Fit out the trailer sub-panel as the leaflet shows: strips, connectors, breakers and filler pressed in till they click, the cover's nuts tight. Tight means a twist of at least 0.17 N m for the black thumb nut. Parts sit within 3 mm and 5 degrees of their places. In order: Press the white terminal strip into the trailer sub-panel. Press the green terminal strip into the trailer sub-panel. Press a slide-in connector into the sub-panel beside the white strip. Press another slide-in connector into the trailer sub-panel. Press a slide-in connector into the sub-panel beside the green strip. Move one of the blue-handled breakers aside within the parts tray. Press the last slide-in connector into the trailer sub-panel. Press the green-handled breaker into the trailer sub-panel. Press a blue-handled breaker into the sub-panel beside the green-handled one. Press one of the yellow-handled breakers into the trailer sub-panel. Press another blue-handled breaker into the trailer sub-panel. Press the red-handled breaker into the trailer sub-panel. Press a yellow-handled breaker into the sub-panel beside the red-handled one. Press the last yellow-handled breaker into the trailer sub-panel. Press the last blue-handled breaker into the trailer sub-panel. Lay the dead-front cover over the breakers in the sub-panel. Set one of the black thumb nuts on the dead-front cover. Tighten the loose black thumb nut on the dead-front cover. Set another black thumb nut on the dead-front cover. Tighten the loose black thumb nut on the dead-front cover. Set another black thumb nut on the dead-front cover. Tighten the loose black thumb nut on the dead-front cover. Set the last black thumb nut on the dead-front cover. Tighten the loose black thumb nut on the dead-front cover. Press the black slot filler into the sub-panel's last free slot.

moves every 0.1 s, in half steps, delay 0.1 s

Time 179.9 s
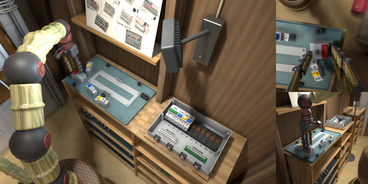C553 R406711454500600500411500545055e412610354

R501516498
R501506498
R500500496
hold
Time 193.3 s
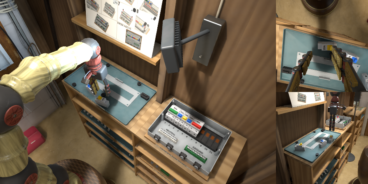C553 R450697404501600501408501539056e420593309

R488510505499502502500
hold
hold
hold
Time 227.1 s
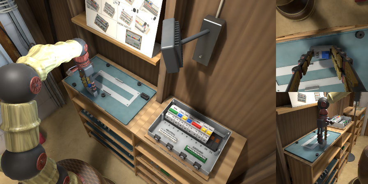C553 R430715426500600500429500571056e420599331

hold
hold
hold
hold
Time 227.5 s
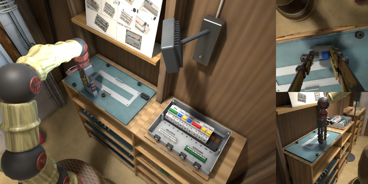C553 R430715426500600500429500571044e420599331

hold
hold
R502488496
R505474494500498500500
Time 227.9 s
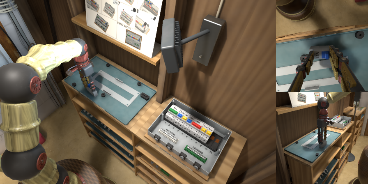C553 R430714426500600500429500571043e420599331

R518464482501496498500
R535460466501490498500
R553462448502486496500
R566466437502482496500
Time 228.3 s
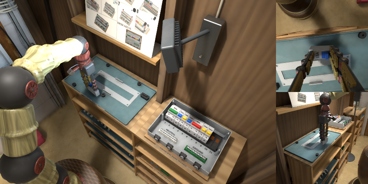C553 R436708421501600501425500567043e420597326

R574470430503480495500
R578472430501480494500
R581474429499480493500
R581478429499478493500
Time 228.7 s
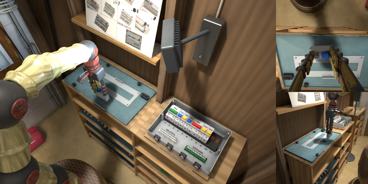C553 R454701405504600504415501553043e420594309

R581480429499478493500
R584482428499478493500
R584482431499478493500
R584482431499478493500
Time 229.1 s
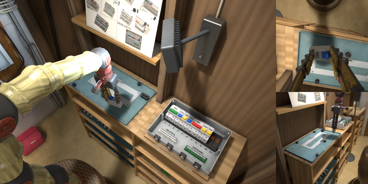C553 R469698392506600506408504540043e419593302

R584484431497478492500
R584484431497478492500
R586484432497478492500
R588484432497478492500
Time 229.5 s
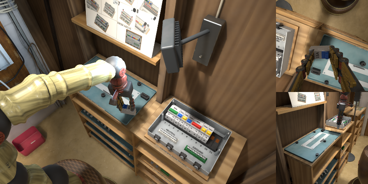C553 R487695377509599507403507524043e417592296

R589486435497478492500
R590488438496478494500
R592488439496478494500
R592488439495478493500
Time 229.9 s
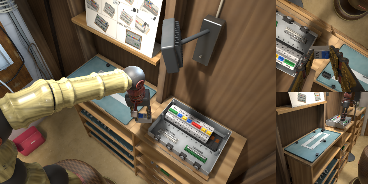C553 R506693363512599508401511507043e418592297

R593490440495476493500
R594492442494476495500
R594492447493476496500
R595494449493476496500
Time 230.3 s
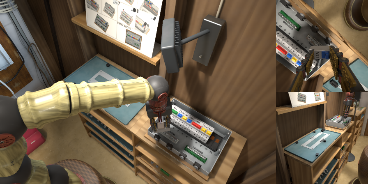C553 R526691351513599507402514489043e426592300

R598496453492474498500
R599498456490472497500
R601500459490472497500
R601502464491470500500
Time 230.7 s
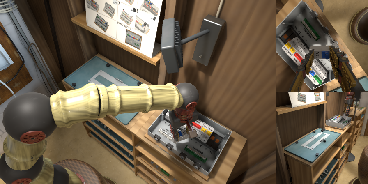C553 R550691340512599504407513466043e445596305

R602504471491468500500
R601506482490466502500
R593510493492464503500
R584516507493464505500
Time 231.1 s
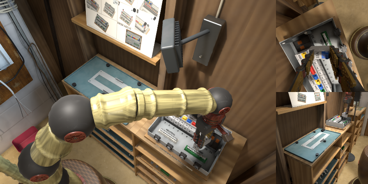C553 R569693335509600501416508446043e461601307

R568518521495468506500
R551518532497472505500
R534520540502476505500
R523520539502480505500
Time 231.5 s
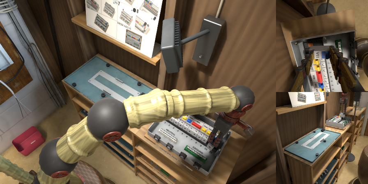C553 R584698340503600499431502428043e479612312

R516520530502486505500
R508518520501492503500
R502512510502496501500
hold
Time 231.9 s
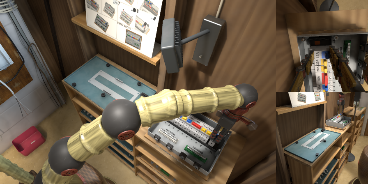C553 R587703346500600500438500422043e487618316

hold
hold
R497496501
hold
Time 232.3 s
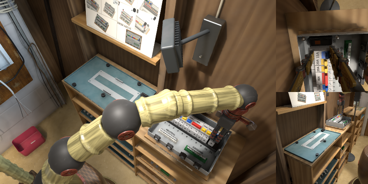C553 R587703346500600501438500421043e487619316

hold
R495494502
hold
hold
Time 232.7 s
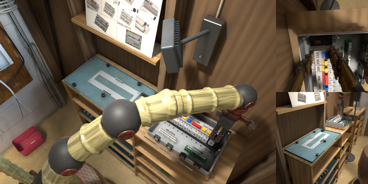C553 R587703347500600501438500421043e487618316

R496496500
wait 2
R496496500501498498500
R494498499504498497500
R494500499507500495500
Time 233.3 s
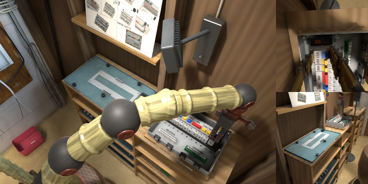C553 R586703347500600501439501421043e486617316

R491502500508500493500
R491500500507500495500
R493498501506500496500
R496502500
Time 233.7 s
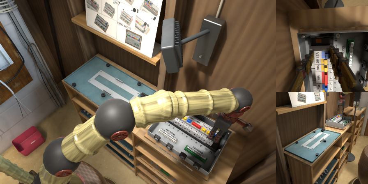C553 R585704347505600507439508421043e482615314

R496508500
R496508500
R494502499496500503500
R496500500493500505500
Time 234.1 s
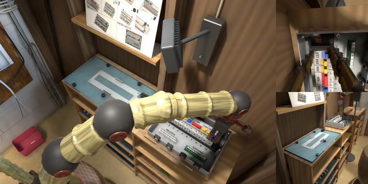C553 R585706347505600507439508421043e482615314

R498504504488500510500
R498508504489500508500
R497512501493500505500
R496512500
